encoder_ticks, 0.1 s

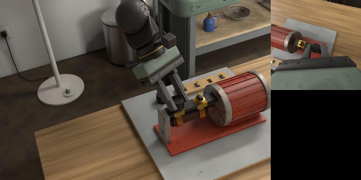R joints 47 67 29 35 6 62 -64, 722 -406 139, 55 22 -81, 38 -93 0, 31. Torso joints 520. Camera 1267 -675 706, -72 22 -65, 36 93 -8
2585,2812,2375,2443,2112,2758,1323,31,520

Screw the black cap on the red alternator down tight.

2587,2737,2331,2592,2119,2606,1455,24,520
